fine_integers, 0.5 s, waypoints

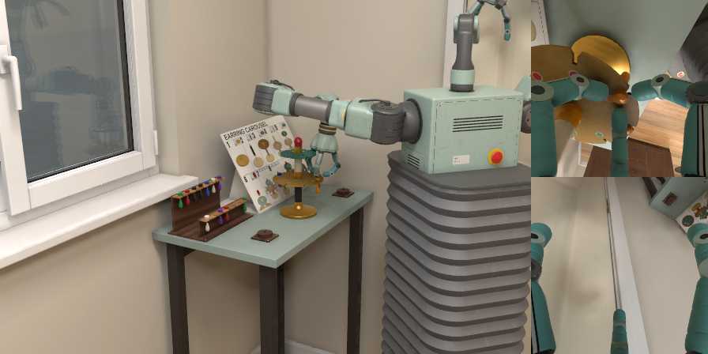R 206 -160 616, 42 0 -91, 65 70 30, 142, tips 0 -82 147, 71 41 147, -71 41 147. L 423 277 126, 1 18 -98, -3 -98 -18, 27, tips 0 22 132, 19 -10 132, -18 -11 132. Base. Camera -1546 959 729, 93 -24 -28, -25 -97 -2
20602,-16040,61560,10641,25167,2311,14210,0,-8182,14668,7072,4081,14673,-7071,4081,14674,42252,27692,12578,-29567,457,-51,2690,0,2205,13188,1862,-1029,13185,-1820,-1054,13191,0,0,0

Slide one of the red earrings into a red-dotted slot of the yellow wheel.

20603,-16043,61559,10643,25171,2316,14210,0,-8180,14669,7068,4079,14675,-7068,4079,14675,41920,26820,14063,-29567,715,-58,2893,0,2252,13182,1977,-1062,13210,-1951,-1066,13251,0,0,2
